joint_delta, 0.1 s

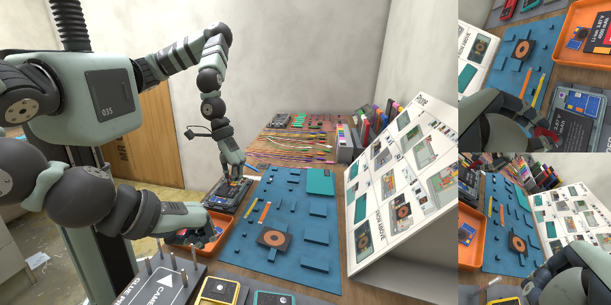R joints 139 56 4 119 -7 -2 -87, 461 -244 92, 15 14 -98, 69 69 21, 0, tips 20 39 69, 14 43 105, 5 36 65, -9 33 58. L joints 114 17 55 117 48 14 -26, 427 45 65, -18 16 -97, -84 49 23, 5, tips 12 -30 105, 20 -48 105, 5 -48 105, -9 -36 47. Torso joints 720. Base. Camera 614 -508 381, -29 88 -38, 95 29 -6

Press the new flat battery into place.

R481489518517494529507500t498498499i500498499m500500498r500500499 L498544485501457504416495t501491497i499505498m500504498r500500500 B500500500
